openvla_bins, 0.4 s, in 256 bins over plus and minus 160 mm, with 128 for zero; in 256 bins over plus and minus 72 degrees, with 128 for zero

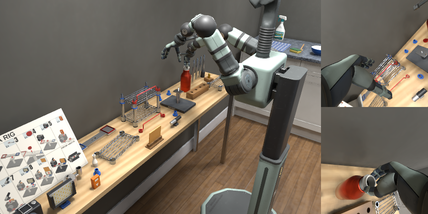R 189 -302 2014, -2 87 49, -11 -49 87, 31, tips 12 17 105, 17 60 105, 3 60 105, -10 54 102. L 66 -269 1530, -1 87 48, 79 30 -53, 81, tips 13 10 103, 18 -89 104, 3 -89 105, -11 -90 102. Base. Camera 914, 1 -87 -49

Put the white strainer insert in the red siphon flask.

128 135 132 128 128 128 48 128 128 128 128 128 128 128 128 128 128 128 128 128 128 128 128 128 128 255 128 128 128 128 128 128 128 128 128 128 128 128 128 128 128
